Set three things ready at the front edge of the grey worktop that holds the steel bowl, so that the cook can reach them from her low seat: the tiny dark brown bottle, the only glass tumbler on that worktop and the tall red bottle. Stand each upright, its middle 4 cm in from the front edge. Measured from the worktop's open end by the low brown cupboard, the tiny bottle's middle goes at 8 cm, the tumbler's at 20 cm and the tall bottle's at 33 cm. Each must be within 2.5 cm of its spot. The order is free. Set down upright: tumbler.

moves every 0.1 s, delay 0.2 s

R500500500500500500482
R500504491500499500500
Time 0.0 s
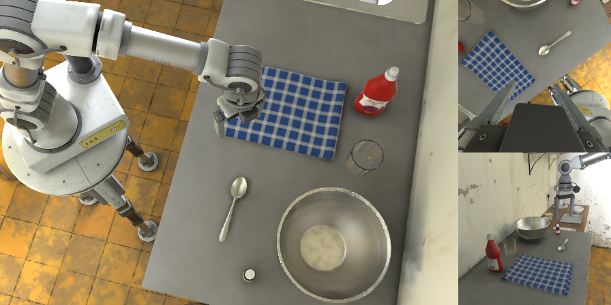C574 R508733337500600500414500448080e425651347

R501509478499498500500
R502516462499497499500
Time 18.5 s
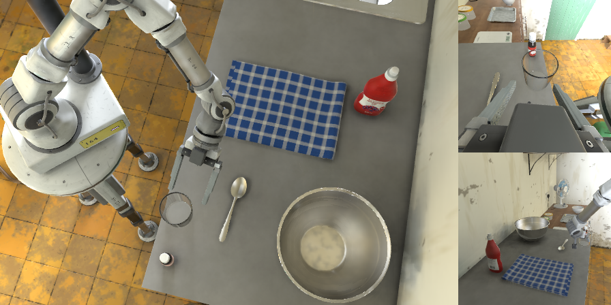C574 R479778310471564429408500539080e451675386

R545479528499479500500
R544481527499479500500
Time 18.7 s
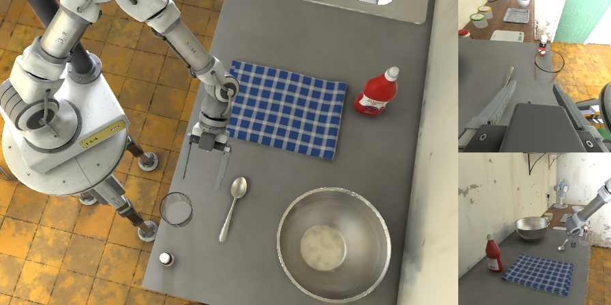C574 R487773315480564426404500526080e446672388

R543482528498479500500
R543484528498480500500
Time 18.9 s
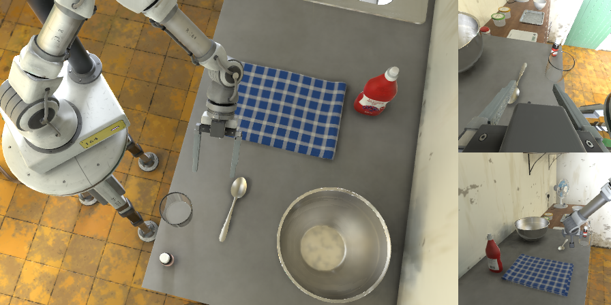C574 R496769321491564424401500512080e443670389

R544486530498479500500
R543487529498480500500e497499501
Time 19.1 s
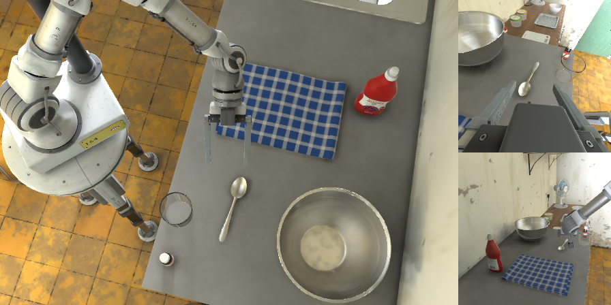C574 R504765326502563423400500498080e441669391

R543488530497479499500e499498498
R544489532497479499500e500500499
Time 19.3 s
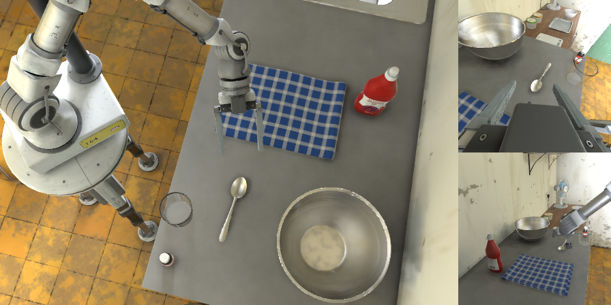C574 R513763332512562423401500484080e440669392

R543490533497479499500e502502502
R543491534497480498500e503504503
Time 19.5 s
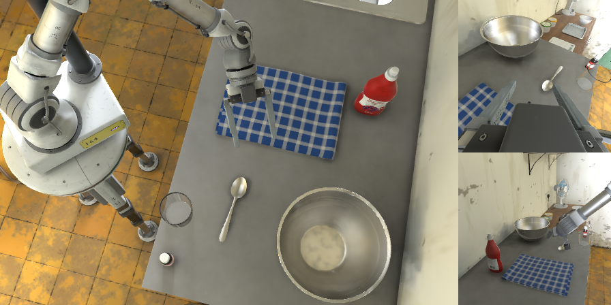C574 R521760338523561424404500471080e439669392

R544492534497480498500
R545493535497479498500
